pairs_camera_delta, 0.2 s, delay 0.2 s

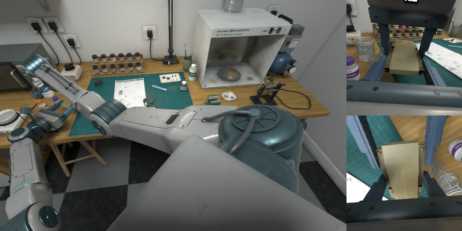R -480 -86 740, 8 45 89, -95 -23 21, 67. L -494 -51 711, 31 -66 69, 95 23 -20, 68. Camera 582, 0 -66 -75

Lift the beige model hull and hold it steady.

R: position x=+0 y=+0 z=-1 grip=+14 | L: position x=+0 y=+0 z=+0 rotation rx=+0.4 ry=+0.0 rz=+0.0 grip=-5
